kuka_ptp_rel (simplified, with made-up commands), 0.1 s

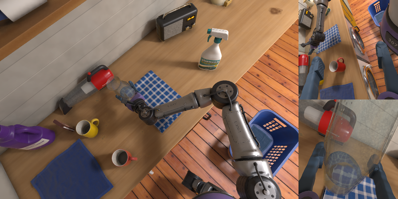R joints 88 57 -102 99 8 -62 -97, 676 -403 130, 89 -36 -29, -30 -93 23, 82. L joints 81 29 -31 118 -65 88 -23, 317 50 378, -10 -79 -60, -89 35 -31, 100. Torso joints 219. Camera 329 -192 897, 25 -27 -93, -87 -48 -10

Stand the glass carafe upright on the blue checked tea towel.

R: PTP_REL {A1 -1.04, A2 1.21, A3 0.71, A4 1.42, A5 -0.88, A6 -2.72, A7 3.42}
R: GRIP(60.0)
